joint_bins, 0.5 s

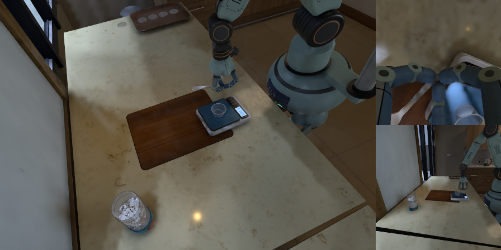R joints 12 8 136 10 30 -107, 275 -53 56, -7 6 -100, 6 100 6, 7, tips 0 -12 132, 9 4 132, -10 6 132. Torso joints 167. Camera 606 503 659, -17 -58 -79, -92 38 -8

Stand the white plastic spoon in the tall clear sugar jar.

133 125 78 185 207 133 7 128 128 128 128 128 128 128 128 128 128
